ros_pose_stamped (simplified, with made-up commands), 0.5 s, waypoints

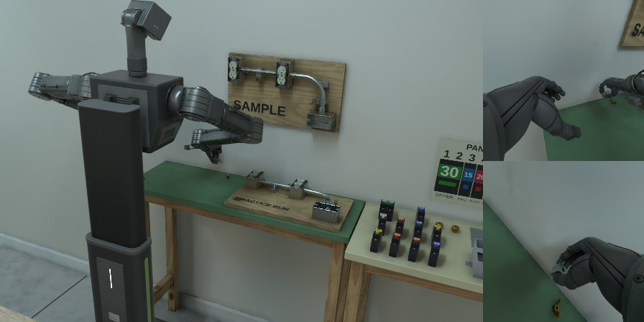R 548 -37 955, 29 -13 -95, 95 14 28, 15, tips 13 26 104, 20 53 105, 5 53 105, -8 34 48, -18 34 44. L 432 220 1067, 7 -71 -70, -99 3 -14, 64, tips 13 -1 104, 18 -78 105, 3 -77 105, -11 -78 102, -23 -79 90. Base. Camera -1200 -922 1717, 86 37 -36, 40 -91 3
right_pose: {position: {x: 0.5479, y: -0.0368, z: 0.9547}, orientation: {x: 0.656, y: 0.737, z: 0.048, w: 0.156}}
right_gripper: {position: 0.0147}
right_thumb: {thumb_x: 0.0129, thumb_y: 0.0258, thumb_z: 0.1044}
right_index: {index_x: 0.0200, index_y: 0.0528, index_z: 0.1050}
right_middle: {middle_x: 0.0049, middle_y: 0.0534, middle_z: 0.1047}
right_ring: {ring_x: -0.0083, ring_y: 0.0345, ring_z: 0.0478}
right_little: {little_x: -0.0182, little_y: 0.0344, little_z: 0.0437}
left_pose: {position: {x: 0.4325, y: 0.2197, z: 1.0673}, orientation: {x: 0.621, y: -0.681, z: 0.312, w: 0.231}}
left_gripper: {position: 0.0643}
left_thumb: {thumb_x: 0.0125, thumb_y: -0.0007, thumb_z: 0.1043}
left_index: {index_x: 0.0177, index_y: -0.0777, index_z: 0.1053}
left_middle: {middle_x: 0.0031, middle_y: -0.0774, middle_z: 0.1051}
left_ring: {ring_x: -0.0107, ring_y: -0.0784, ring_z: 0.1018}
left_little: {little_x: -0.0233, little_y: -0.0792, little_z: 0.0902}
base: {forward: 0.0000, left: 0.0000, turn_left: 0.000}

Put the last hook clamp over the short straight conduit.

right_pose: {position: {x: 0.5224, y: -0.1318, z: 0.9947}, orientation: {x: 0.495, y: 0.855, z: 0.071, w: 0.137}}
right_gripper: {position: 0.0005}
right_thumb: {thumb_x: 0.0138, thumb_y: 0.0394, thumb_z: 0.0993}
right_index: {index_x: 0.0191, index_y: 0.0463, index_z: 0.1031}
right_middle: {middle_x: 0.0048, middle_y: 0.0476, middle_z: 0.1028}
right_ring: {ring_x: -0.0084, ring_y: 0.0345, ring_z: 0.0476}
right_little: {little_x: -0.0182, little_y: 0.0354, little_z: 0.0428}
left_pose: {position: {x: 0.4322, y: 0.2187, z: 1.0677}, orientation: {x: 0.621, y: -0.681, z: 0.312, w: 0.230}}
left_gripper: {position: 0.0641}
left_thumb: {thumb_x: 0.0124, thumb_y: -0.0008, thumb_z: 0.1043}
left_index: {index_x: 0.0176, index_y: -0.0775, index_z: 0.1053}
left_middle: {middle_x: 0.0030, middle_y: -0.0772, middle_z: 0.1050}
left_ring: {ring_x: -0.0107, ring_y: -0.0787, ring_z: 0.1018}
left_little: {little_x: -0.0232, little_y: -0.0791, little_z: 0.0908}
